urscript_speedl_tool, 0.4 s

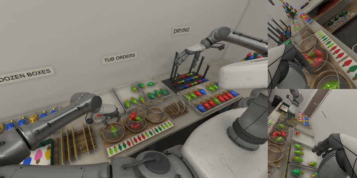R 348 371 725, -17 99 -1, -98 -17 -8, 104, tips 9 -10 133, 25 112 135, 7 113 135, -11 113 131. L -109 577 424, 2 100 2, -89 3 -45, 27, tips 14 -20 134, 16 -81 135, 7 -47 74, -11 -44 66. Base. Camera 685, 1 62 78, 100 -2 0

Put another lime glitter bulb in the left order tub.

speedl(in_tool([0.001, 0.000, -0.001, 0.00, 0.00, 0.00]), a=5) # right
rq_move(0) # right
set_thumb([0.000, 0.000, 0.000]) # right
set_index([0.000, 0.000, 0.000]) # right
set_middle([0.000, 0.000, 0.000]) # right
set_ring([0.000, 0.000, 0.000]) # right
speedl(in_tool([-0.107, -0.095, -0.112, -0.12, -0.02, 0.10]), a=5) # left
rq_move(188) # left
set_thumb([0.000, 0.000, 0.000]) # left
set_index([0.000, 0.000, 0.000]) # left
set_middle([0.000, 0.000, 0.009]) # left
set_ring([0.000, 0.003, 0.005]) # left
set_base([0.000, 0.000, 0.000])
